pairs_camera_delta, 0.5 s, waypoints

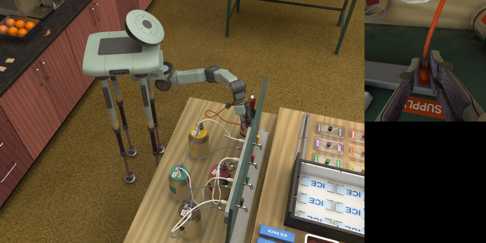R 347 15 1983, 25 80 54, 32 -60 73, 15. Base. Camera 1822, -4 -67 -75

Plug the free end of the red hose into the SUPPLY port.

position x=-10 y=-21 z=-14 rotation rx=+0.0 ry=-0.1 rz=+0.1 grip=+18
